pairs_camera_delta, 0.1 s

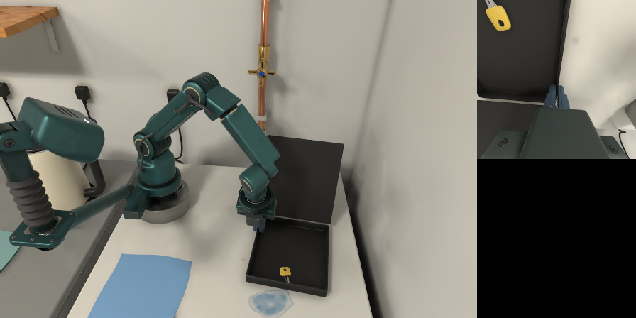R 49 167 861, 9 55 83, -98 -12 18, 4. Camera 1497, 0 -82 -57

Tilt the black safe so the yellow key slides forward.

rotation rx=+0.1 ry=+0.0 rz=-0.1 grip=+18
